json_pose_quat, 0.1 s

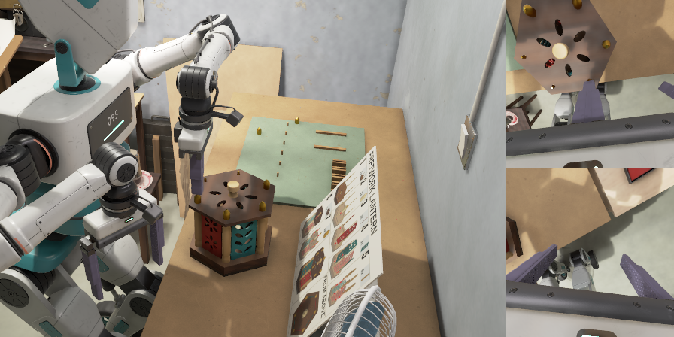R 318 -299 148, 0 0 -100, -50 -87 0, 128. L 372 -55 199, 0 0 -100, 14 -99 0, 0. Base. Camera 735 -1008 948, -20 80 -56, 96 27 4
{"right": {"position": [0.318, -0.299, 0.148], "rotation": [0.001, -0.966, 0.258, -0.001], "gripper": 0.128}, "left": {"position": [0.372, -0.055, 0.199], "rotation": [0.002, -0.997, -0.071, 0.001], "gripper": 0.000}, "base": [0.000, 0.000, 0.000]}

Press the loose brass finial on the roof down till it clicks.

{"right": {"position": [0.319, -0.299, 0.147]}, "left": {"position": [0.372, -0.055, 0.190]}}
